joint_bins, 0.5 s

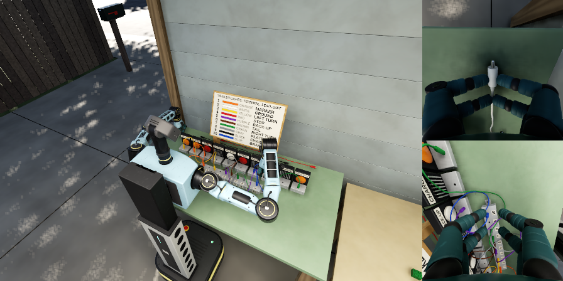R joints 121 100 -99 123 -83 111 34, 327 -421 195, 0 0 -100, -98 18 0, 19, tips 19 -18 131, 19 18 131, -19 18 131, -19 -18 131. L joints 75 34 -74 35 -99 84 -1, 611 378 5, 1 -7 -100, 100 0 1, 8, tips 19 12 108, 19 -12 109, -19 -7 108, -19 7 108. Torso joints 632. Base. Camera -457 -612 1154, 63 41 -66, 48 -87 -9

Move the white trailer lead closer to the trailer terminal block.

128 128 128 128 128 128 128 43 128 128 128 128 128 128 128 128 128 128 128 128 160 154 114 195 100 157 134 0 128 128 128 128 128 128 128 128 128 128 128 128 128 128 128 128
